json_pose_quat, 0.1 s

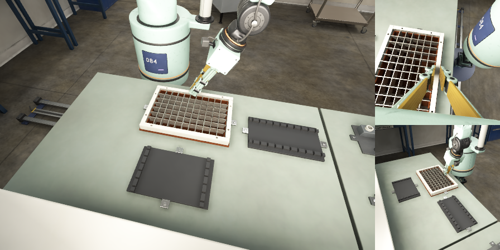R 315 234 51, 0 -43 -90, -100 -1 0, 16. Camera 909 311 581, -60 -10 -79, -20 98 3
{"arm": {"position": [0.315, 0.234, 0.051], "rotation": [0.157, 0.691, -0.688, 0.156], "gripper": 0.016}}

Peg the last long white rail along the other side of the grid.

{"arm": {"position": [0.316, 0.234, 0.051], "rotation": [0.158, 0.691, -0.688, 0.156], "gripper": 0.029}}
